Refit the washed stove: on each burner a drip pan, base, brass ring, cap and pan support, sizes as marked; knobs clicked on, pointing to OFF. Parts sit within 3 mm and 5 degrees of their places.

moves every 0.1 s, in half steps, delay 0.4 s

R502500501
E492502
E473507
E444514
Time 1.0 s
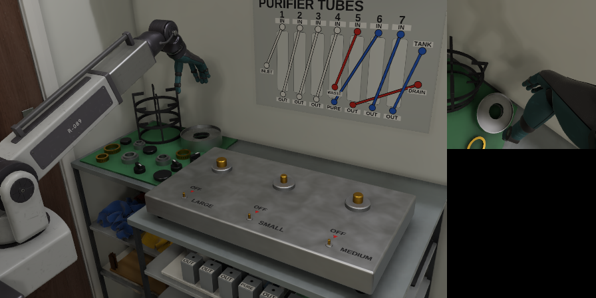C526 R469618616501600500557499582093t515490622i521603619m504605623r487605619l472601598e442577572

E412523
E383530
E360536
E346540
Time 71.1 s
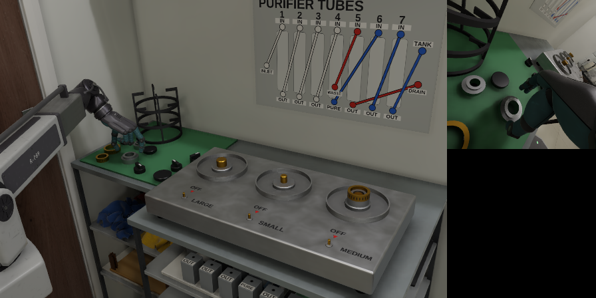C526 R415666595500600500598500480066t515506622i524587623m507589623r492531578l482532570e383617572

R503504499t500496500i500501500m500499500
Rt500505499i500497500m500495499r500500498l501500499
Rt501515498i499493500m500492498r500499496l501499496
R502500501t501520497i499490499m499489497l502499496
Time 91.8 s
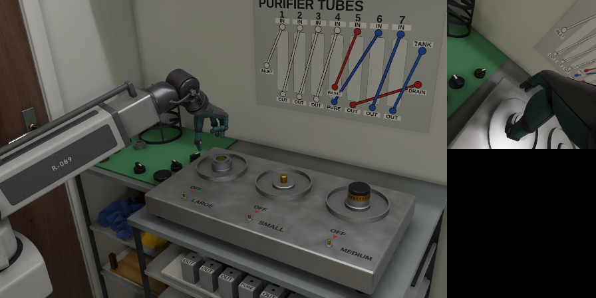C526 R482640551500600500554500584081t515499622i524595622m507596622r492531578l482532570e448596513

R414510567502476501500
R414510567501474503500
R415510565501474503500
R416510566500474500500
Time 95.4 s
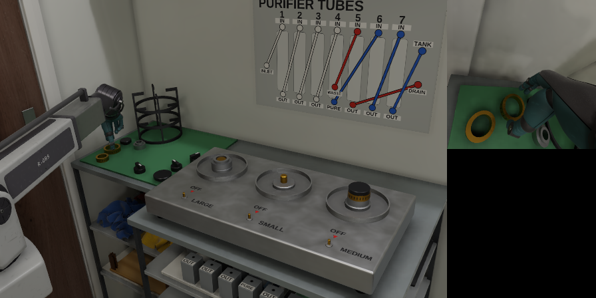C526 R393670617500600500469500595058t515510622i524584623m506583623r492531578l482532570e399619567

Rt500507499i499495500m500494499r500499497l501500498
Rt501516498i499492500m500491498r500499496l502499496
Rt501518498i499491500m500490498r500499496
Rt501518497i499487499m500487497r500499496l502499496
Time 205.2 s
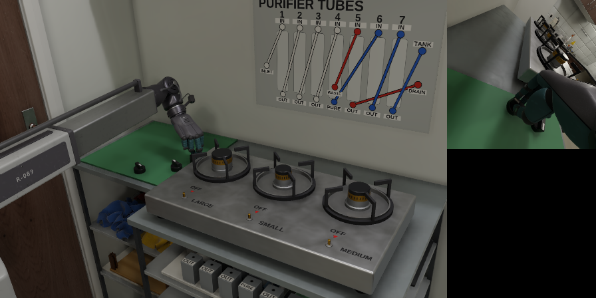C526 R471668586500600500564500423007t516537621i523560622m506558623r492531575l483532567e437618583

Ri498492498r500499496l501499496
R501496498r500499496
R501482498r500499496l500500498
R498466492500498500500r500499496
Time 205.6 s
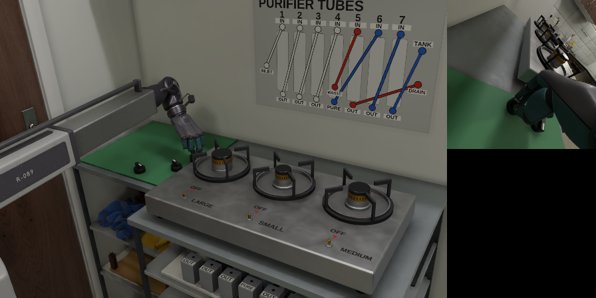C526 R471668586500600500564500423007t516537621i524560622m507558623r492529571l484530562e437618583

R487450473500496500500
R476440448500492500500r500500496l500501499
R467440430498490499500
R465448417498488499500
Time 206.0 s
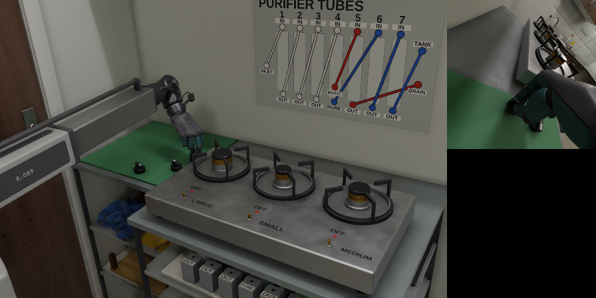C526 R471665585500600500564500423007t516537621i523560622m507558623r492528568l484530559e436615583

R466454411498488499500
R468458408498488499500
R474462406498488499500
R480464403500488500500m498488495r499501498
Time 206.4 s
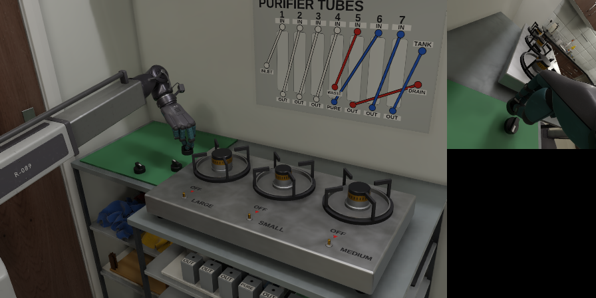C526 R464652571501600500569500428007t516537621i523560622m507558623r492528565l483531557e428605567

R489466403498486499500
R496468402498486499500
R506470401498486499500
R514472398498486499500
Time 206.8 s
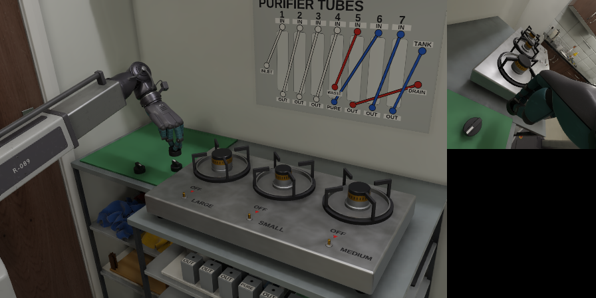C526 R457643548502600500577499436007t516537621i523560622m507558623r492529565l483531557e420598545

R522476401498486499500
R528478402498488499500
R535486403498488499500
R536494408498488499500
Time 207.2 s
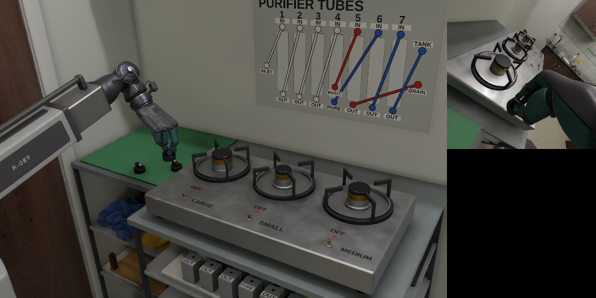C526 R458637529502600500583498444007t515537621i523560622m506557623r492529565l483531557e417593523

R531512426498490499500
R524528447499492497500
R514532474
R505528491t500519492r500500498l501500500
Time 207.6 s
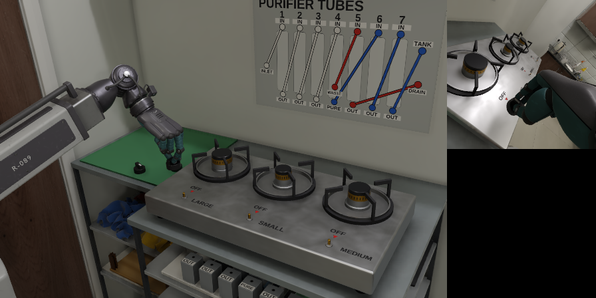C526 R465633508503600499588497452007t515537621i523560622m506557623r492529565l483531557e420591502

R502516501
R501506503
hold
hold
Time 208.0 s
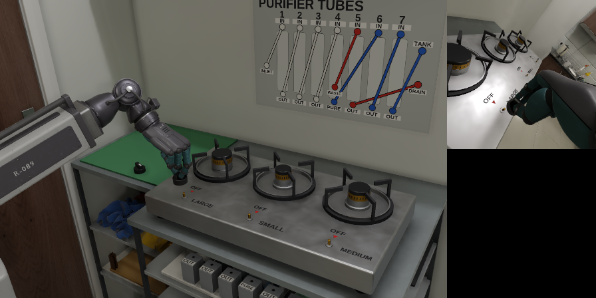C526 R468639500504600499589496455007t515537621i523560622m506557623r492529565l483531557e421597495

hold
hold
hold
R503502504
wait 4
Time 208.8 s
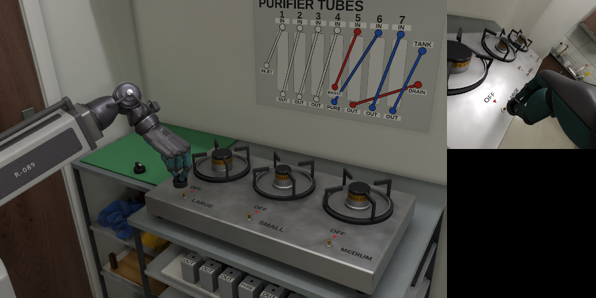C526 R468640500504600499589496455007t515537621i523559622m506558623r492529564l483531556e421597495

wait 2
R503514504500502500500
R504526505
R506528506499504502500t501518492m499488493
R506522506
R504516505
R501510503
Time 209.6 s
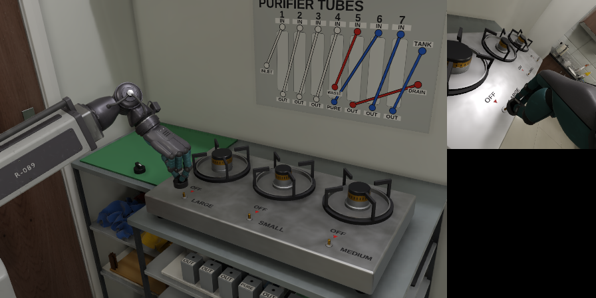C526 R468642501504600499589496454007t515537621i523559622m506558623r492529564l483531556e421600496

R501508498
R504508497
R503508499
R502512501
